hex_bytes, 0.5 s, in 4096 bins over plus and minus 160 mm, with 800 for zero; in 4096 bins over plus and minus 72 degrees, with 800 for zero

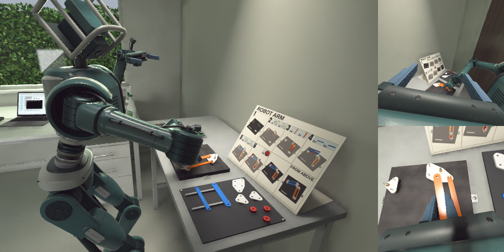R 49 475 842, 53 80 28, 47 -1 -88, 19. L -206 70 1131, 80 7 -60, -60 12 -79, 110. Base. Camera 523, 1 36 93, 100 -2 0

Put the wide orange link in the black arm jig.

7A480187C800800800FFB800800800800800800000800800800
